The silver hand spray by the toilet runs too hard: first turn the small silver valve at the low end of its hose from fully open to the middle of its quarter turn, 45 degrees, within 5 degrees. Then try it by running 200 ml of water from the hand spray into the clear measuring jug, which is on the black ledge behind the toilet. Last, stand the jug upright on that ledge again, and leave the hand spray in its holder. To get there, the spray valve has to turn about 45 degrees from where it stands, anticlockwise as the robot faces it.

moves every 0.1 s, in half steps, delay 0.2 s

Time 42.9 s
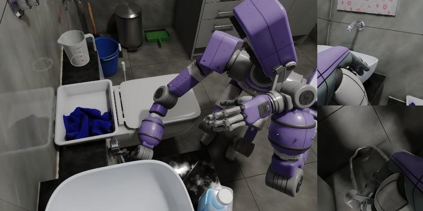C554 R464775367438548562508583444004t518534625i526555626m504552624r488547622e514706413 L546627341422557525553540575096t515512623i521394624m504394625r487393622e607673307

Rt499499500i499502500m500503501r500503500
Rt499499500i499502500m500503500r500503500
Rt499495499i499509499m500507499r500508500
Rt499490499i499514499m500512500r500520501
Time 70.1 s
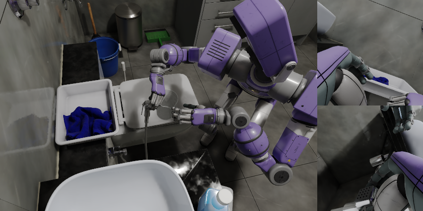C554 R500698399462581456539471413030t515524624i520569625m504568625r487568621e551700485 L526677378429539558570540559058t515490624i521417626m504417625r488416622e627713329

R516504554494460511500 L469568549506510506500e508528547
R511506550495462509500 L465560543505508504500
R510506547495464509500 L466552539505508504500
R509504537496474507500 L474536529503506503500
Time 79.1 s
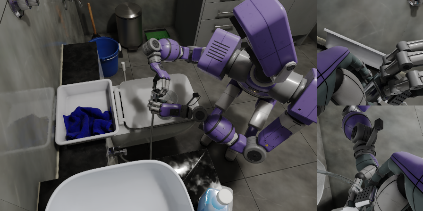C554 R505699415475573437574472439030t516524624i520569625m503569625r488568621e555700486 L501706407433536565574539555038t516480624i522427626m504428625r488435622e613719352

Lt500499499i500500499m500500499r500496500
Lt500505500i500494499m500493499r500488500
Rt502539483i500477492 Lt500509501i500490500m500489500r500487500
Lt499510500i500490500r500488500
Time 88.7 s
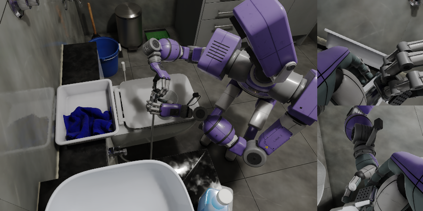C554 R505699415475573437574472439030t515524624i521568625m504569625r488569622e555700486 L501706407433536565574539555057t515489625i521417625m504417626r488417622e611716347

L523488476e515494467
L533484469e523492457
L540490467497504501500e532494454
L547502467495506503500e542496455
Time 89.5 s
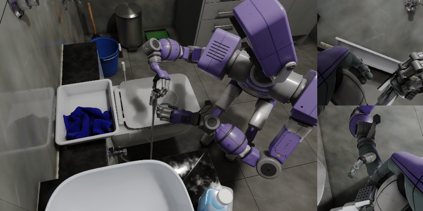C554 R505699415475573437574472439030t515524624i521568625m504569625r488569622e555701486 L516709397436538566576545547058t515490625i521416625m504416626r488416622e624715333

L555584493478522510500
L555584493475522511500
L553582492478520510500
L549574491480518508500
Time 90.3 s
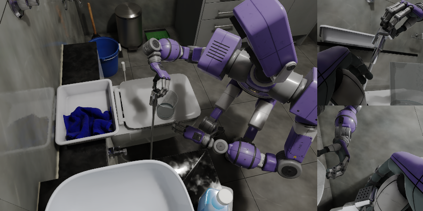C554 R505699415475573437574472439030t515524624i521568625m504569625r488569622e555700486 L536738394448550569576563512059t515490625i521416625m504416626r488416622e647721337

hold
L498500499
hold
R498498493500506500500 L500500494501500498500
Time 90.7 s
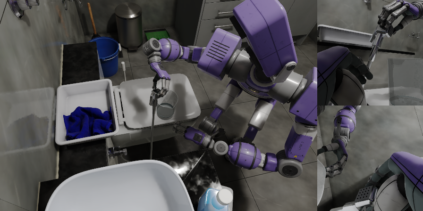C554 R505699415475573437574472439030t515524624i521568625m504569625r488569622e555700486 L536739394448550569576564511059t515490625i521416625m504416626r488416622e648721338

R497498484503512497500 L502500488501498498500
R494498468504520493500 L504502476501496496500
R493496458505528491500 L506504468504494495500
R490494448505536491500 L507506460504492493500
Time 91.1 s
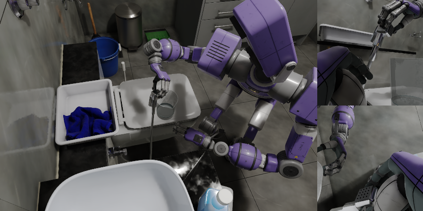C554 R504699412472575441568472432030t515524624i521568625m504569625r488569622e555701486 L537739391448551569577562512059t515490625i521416625m504416626r488416622e649720336

R488492448505538491500 L507506460505492491500
R482494446506538489500 L504504457505492491500
R475496448506536489500 L506506458503492492500
R466498449506536489500 L506506458503492492500
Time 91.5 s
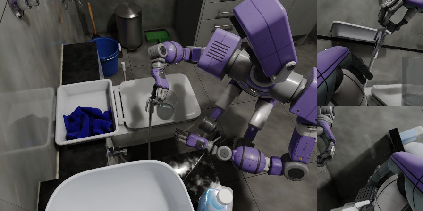C554 R501698401464581453545471416030t515524624i521568625m504569625r488569621e552700486 L538740382447551568580557519059t515490625i521416625m504416626r488416622e652718332

R459500446508538490500 L506506458504492493500
R458500442508538490500 L505504460504492493500
R460496436506538489500 L507506458505492491500
R467494434505538491500e410480460 L507506460504494493500
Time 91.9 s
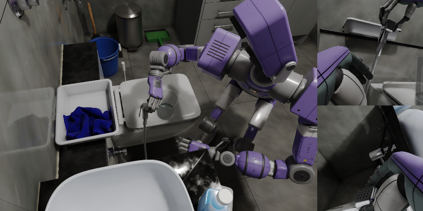C554 R493699390460586469518474405030t515524624i521568625m504569625r488569621e538696484 L539742373446552566582552525059t515490625i521416625m504416626r488416622e654715329

R475492430507538492500e403474449 L506506464503494492500
R487490430507538492500 L503504472502494494500
R496488435506538489500 L502500482
R506488445505534491500
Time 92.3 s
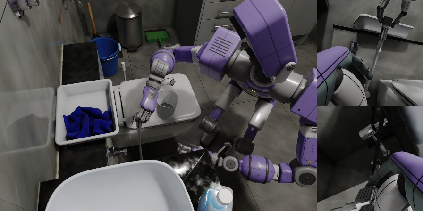C554 R488698375461591486487479403030t515524624i521568625m504569625r488569621e518689474 L540743365446554565583547531059t515490625i521416625m504416626r488416622e656712325

R511490455504532493500e427444440 L501500498
R512492464504532493500e447480426
R511492468505532491500e465520408
R508492465506530494500
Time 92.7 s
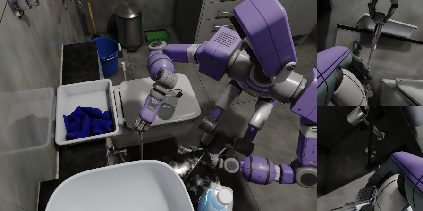C554 R490697367464593498465484408030t515524624i521568625m504569625r488569621e503680461 L541743365446554565583547531059t515490625i521416625m504416626r488416622e656712325

R495490456506524500500
R480488451509516511500
R468488449511506523500
R461490451511500529500
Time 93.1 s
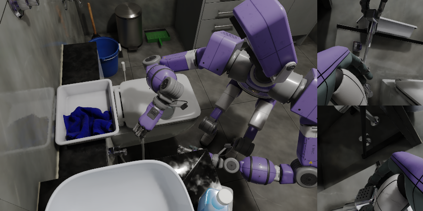C554 R488695359464593509449489415030t515524624i521568625m504569625r488569621e499686439 L541743365446554565583547531059t515490625i521416625m504416626r488416622e656712325

R457494458510498527500
R460498468510500520500
R471500480506502513500
R483500488504502508500
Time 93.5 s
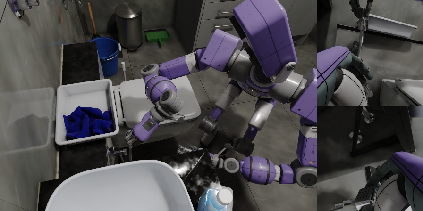C554 R479694350448584517451487414030t515524624i521568625m504569625r488569622e498686429 L541743365446554565583547531059t515490625i521416625m504416626r488416622e656712325

hold
hold
hold
hold
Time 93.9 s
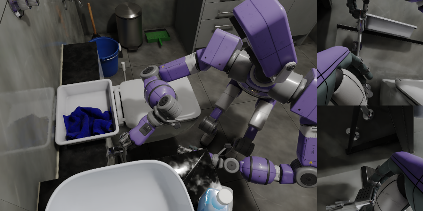C554 R477694349446582519450487414030t515524624i521568625m504569625r488569622e498686427 L541743365446554565583547531059t515490625i521416625m504416626r488416622e656712325

hold
hold
hold
hold
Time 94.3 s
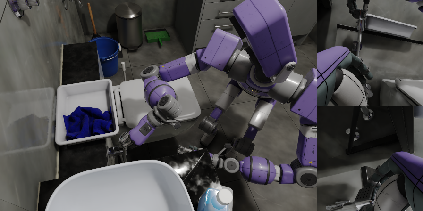C554 R477694349446582519451487414030t515524624i521568625m504569625r488569622e498687427 L541743365446554565583547531059t515490625i521416625m504416626r488416622e656712325

hold
hold
R498500499
R495500496
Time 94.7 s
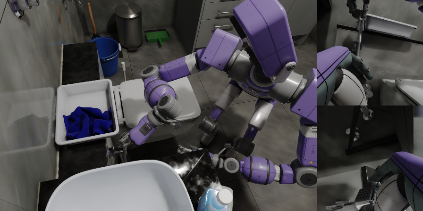C554 R477694349446582519451487414030t515524624i521568625m504569625r488569622e498687427 L541743365446554565583547531059t515490625i521416625m504416626r488416622e656712325

R493500496502502501500
R491498495
R491498497501502503500
R491498497501502503500
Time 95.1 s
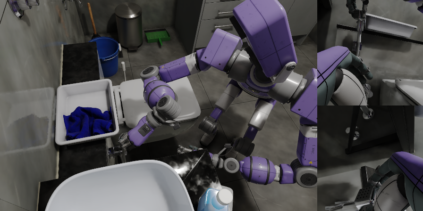C554 R475694348446582520450488414030t515524624i521568625m504569625r488569622e498686426 L541743365446554565583547531059t515490625i521416625m504416626r488416622e656712325

R491500495
R489500494502502501500
R491500497504502501500
R491498497
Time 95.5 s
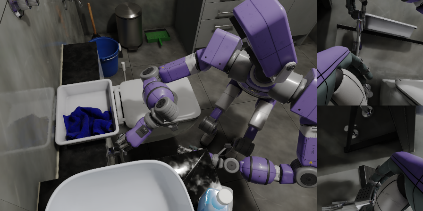C554 R473694347446581521449488415030t515524624i521568625m504569625r488569622e497686425 L541743365446554565583547531059t515490625i521416625m504416626r488416622e656712325

R491498497
R489498494501502503500
R489498494
R491500497
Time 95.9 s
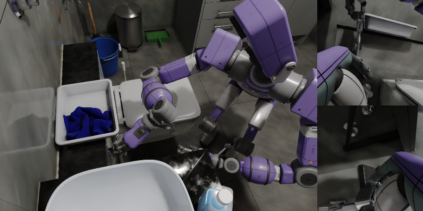C554 R471694346445580523448489415030t515524624i521568625m504569625r488569622e497686424 L541743365446554565583547531059t515490625i521416625m504416626r488416622e656712325

R492502497502500501500
R494504498
R497506497
R497508501
